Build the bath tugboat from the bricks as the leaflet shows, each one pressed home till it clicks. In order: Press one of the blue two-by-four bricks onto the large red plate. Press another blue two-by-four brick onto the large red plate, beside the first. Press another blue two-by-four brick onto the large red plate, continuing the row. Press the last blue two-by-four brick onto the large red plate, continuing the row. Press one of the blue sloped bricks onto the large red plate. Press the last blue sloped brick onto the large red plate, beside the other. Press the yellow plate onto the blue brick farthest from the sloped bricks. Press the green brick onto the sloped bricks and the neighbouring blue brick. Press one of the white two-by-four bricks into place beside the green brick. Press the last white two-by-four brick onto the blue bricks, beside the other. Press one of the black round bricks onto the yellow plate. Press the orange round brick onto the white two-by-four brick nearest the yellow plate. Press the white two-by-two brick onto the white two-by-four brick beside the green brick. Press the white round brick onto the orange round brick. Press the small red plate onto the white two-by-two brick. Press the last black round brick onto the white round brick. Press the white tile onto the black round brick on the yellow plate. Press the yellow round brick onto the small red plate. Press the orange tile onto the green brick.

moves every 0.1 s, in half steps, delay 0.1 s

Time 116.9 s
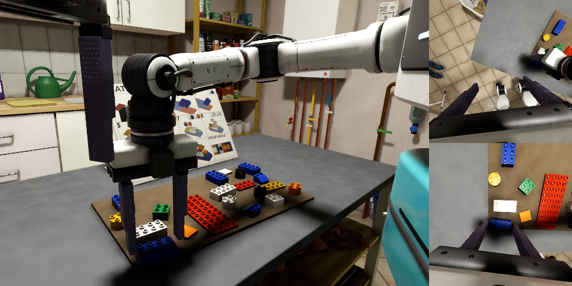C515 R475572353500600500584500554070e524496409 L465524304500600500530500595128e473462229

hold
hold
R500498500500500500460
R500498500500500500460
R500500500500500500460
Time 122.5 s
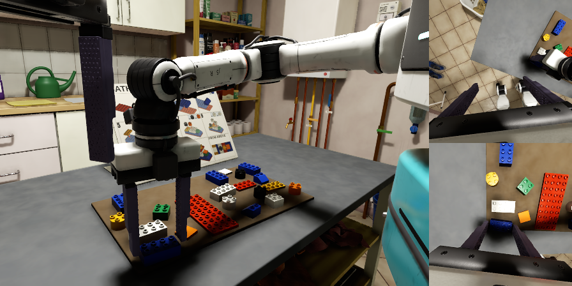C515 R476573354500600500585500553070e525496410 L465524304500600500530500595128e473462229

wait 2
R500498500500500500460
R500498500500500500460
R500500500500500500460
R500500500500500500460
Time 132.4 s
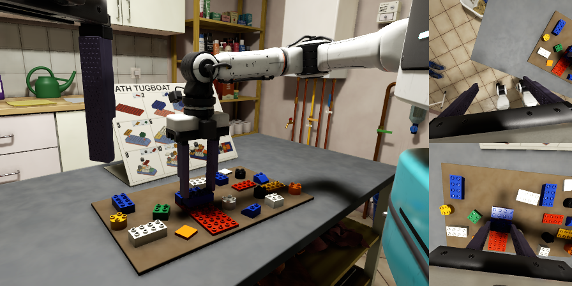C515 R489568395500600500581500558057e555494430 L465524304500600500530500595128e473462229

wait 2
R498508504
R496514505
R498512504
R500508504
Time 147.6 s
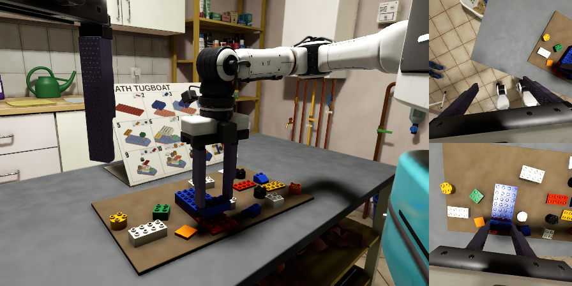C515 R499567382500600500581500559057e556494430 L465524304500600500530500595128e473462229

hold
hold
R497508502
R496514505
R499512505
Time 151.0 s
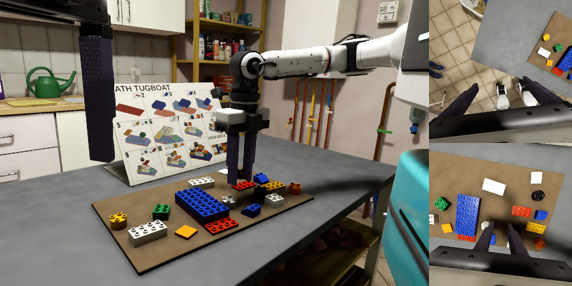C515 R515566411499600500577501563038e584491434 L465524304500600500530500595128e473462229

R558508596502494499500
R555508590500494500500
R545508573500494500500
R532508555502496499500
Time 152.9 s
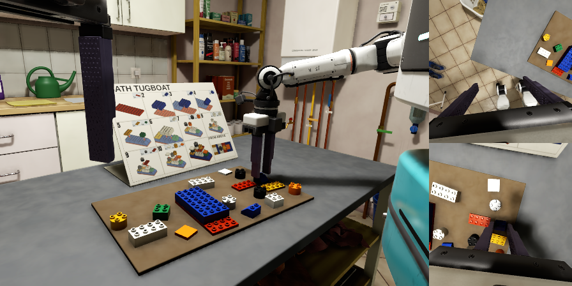C515 R531573438500600500574500568038e604489431 L465524304500600500530500595128e473462229

hold
hold
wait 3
R499498498
R498482492
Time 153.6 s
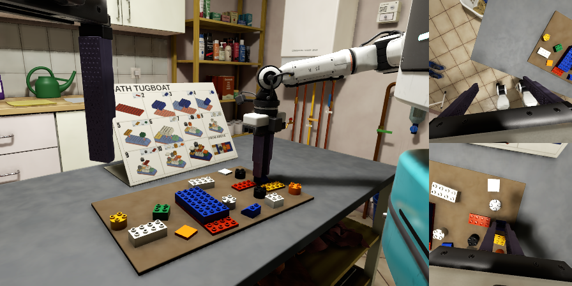C515 R531573438500600500574500568024e604489431 L465524304500600500530500595128e473462229

R492464482
R481454456500502500500
R469456430500504500500
R461464414500506500500
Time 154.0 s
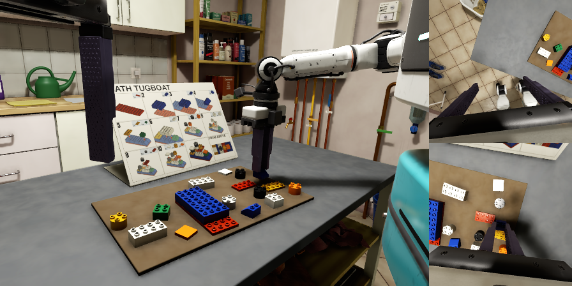C515 R529566433500600500574500567024e603489431 L465524304500600500530500595128e473462229

R461474405497506499500
R460484403497506499500
R457490402500506500500e428500512 Le500498500
R459498401500506500500
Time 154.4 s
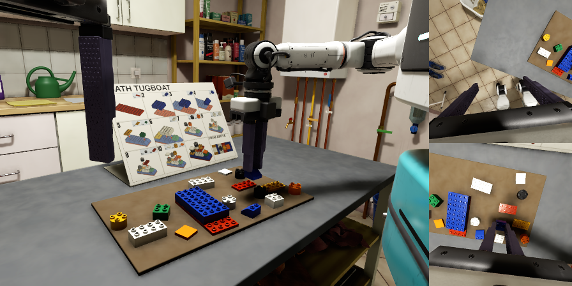C515 R520560413500600500577500564024e592490433 L465524304500600500530500595128e473462229

R458502404498506501500
R461508405497506499500
R462510411498504501500
R469516428498504501500
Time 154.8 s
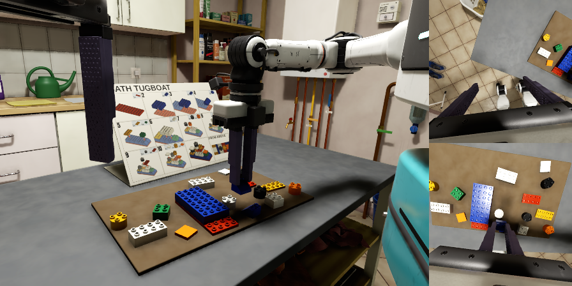C515 R512561392501600501580499560024e573491434 L465524304500600500530500595128e473462229

R478520446
R486526469498502501500
R494528485
R499522494
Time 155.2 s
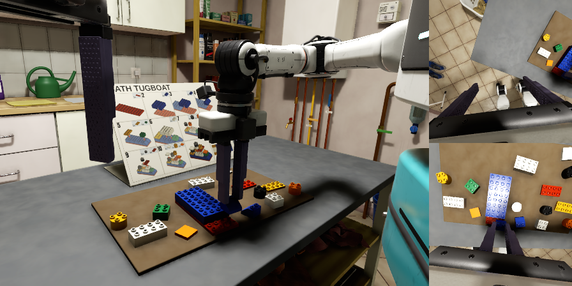C515 R506565380500600500581500559024e560494432 L465524304500600500530500595128e473462229

R499512498
hold
hold
hold
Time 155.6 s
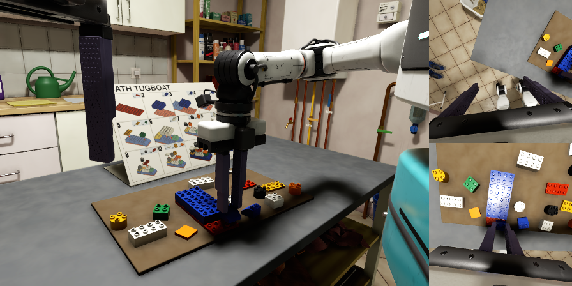C515 R506568379500600500581500559024e560495431 L465524304500600500530500595128e473462229

R498508504e497494499
R494514506
R497512506
R500508504
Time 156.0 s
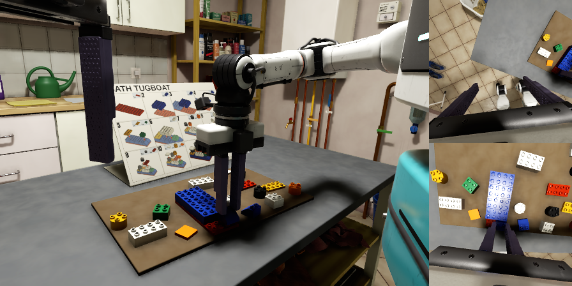C515 R506570379500600500581500559024e560495431 L465525304500600500530500596128e473462229

R499504505
R498502504
R498502501
R500504496
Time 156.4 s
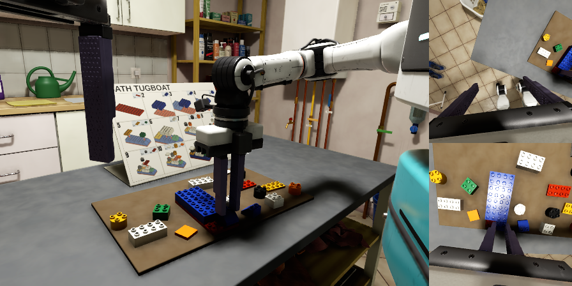C515 R505571380500600499581500559024e560495431 L465524304500600500530500595128e473462229

R501518497
R502530499
R502528499
hold
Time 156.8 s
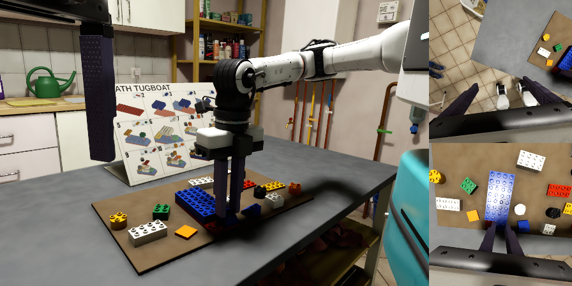C515 R505572380499600501581500559025e560496431 L465524304500600500530500595128e473462229

hold
hold
R500512500
R500502500499500498510
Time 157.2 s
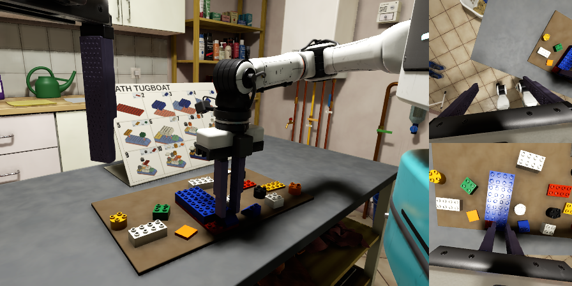C515 R505572380499600501581500559024e560496431 L465524303500600500530500595128e473462229

R500500500499500498509
hold
hold
R502498499
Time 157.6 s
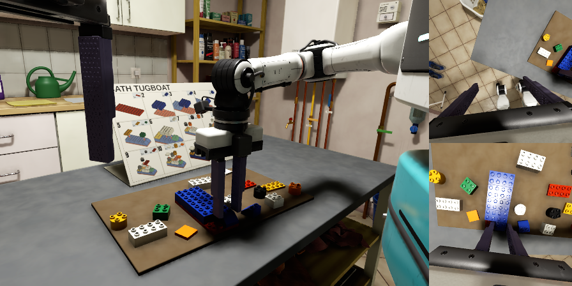C515 R505572380500600500581500559034e560496431 L465524304500600500530500596128e473462229

R502492499
R500486500500504500504
R501486502500518500500
R505486504501534502500
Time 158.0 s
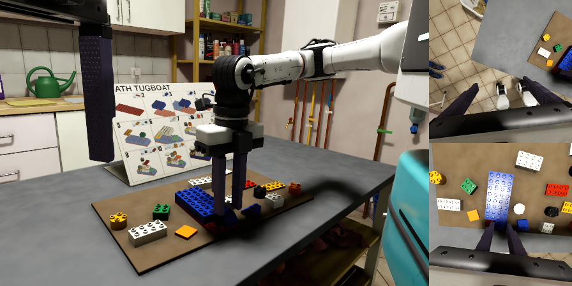C515 R506570380500600500583500556033e560495431 L465524304500600500530500595128e473462229

R509486507501552502500
R512488509500568500500
R513492511499574498500
R513496511500576500500
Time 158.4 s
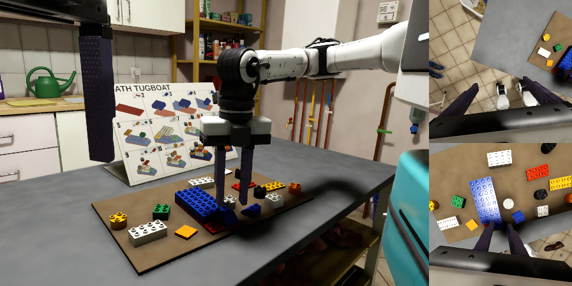C515 R508567382500600500599500517037e563495432 L465524304500600500530500595128e473462229

R513498511500576500500
R513498511500576500500e518494503
R512500509500576500500e519492505
R512500509500578500500
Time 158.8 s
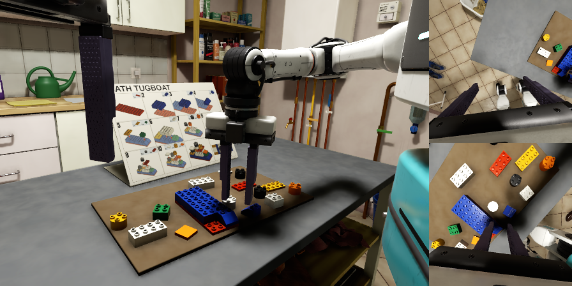C515 R510566384500600500592500461037e567494433 L465524304500600500530500595128e473462229

R514502508500578500500
R513502511500576500500
R513504511500576500500
R513504511500576500500
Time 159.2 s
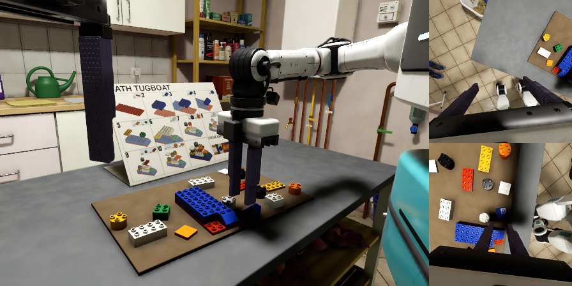C515 R513567386500600500555500417037e571494434 L465524304500600500530500595128e473462229

R512504509500576500500
R512504509500576500500
R513506511500578500500
R513506511500576500500
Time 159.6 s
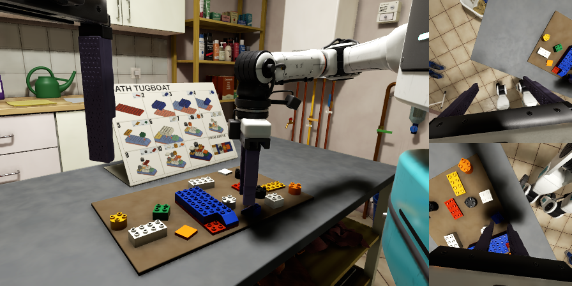C515 R516568388500600500501500400037e575494434 L465524304500600500530500595128e473462229

R513506511500574500500e516492500
R511506510500570500500
R509506507500556500500
R507506505500542500500
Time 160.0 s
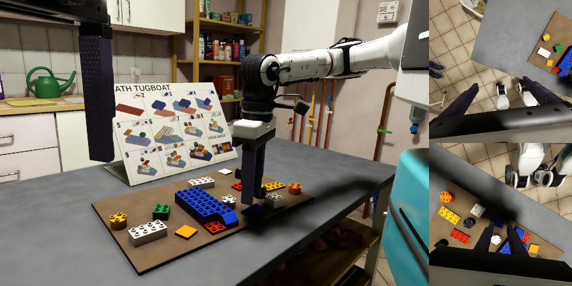C515 R519569391500600500449500414037e579493434 L465524304500600500530500595128e473462229

R505504504500526500500
R503502501500512500500
hold
R500500500
